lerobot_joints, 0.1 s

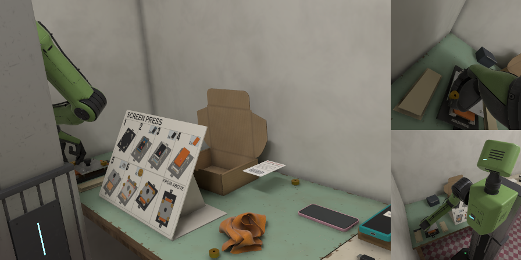R joints -18 31 104 -101 117, 264 -415 51, 1 6 -100, -36 -93 -5, 21, tips 15 28 124, 24 65 125, 6 65 124, -11 43 56. Torso joints 809. Base. Camera -1047 456 528, 60 -76 -26, -80 -60 -10
{"j1.pos": -18.4, "j2.pos": 31.2, "j3.pos": 104.3, "j4.pos": -100.7, "j5.pos": 116.8, "grip.pos": 22, "thumb_x.pos": 15.4, "thumb_y.pos": 28.4, "thumb_z.pos": 124.5, "index_x.pos": 23.7, "index_y.pos": 64.9, "index_z.pos": 125.4, "middle_x.pos": 5.8, "middle_y.pos": 64.6, "middle_z.pos": 124.0, "ring_x.pos": -10.7, "ring_y.pos": 43.0, "ring_z.pos": 55.6, "t1.pos": 808.9, "forward.pos": 0.0, "left.pos": 0.0, "turn_left.pos": 0.0}

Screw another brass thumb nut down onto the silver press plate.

{"j1.pos": -28.9, "j2.pos": 36.8, "j3.pos": 109.9, "j4.pos": -80.8, "j5.pos": 98.6, "grip.pos": 23, "thumb_x.pos": 14.2, "thumb_y.pos": 28.8, "thumb_z.pos": 124.1, "index_x.pos": 23.5, "index_y.pos": 67.5, "index_z.pos": 125.1, "middle_x.pos": 5.8, "middle_y.pos": 66.9, "middle_z.pos": 123.9, "ring_x.pos": -10.7, "ring_y.pos": 42.6, "ring_z.pos": 55.9, "t1.pos": 808.8, "forward.pos": 0.0, "left.pos": 0.0, "turn_left.pos": 0.0}
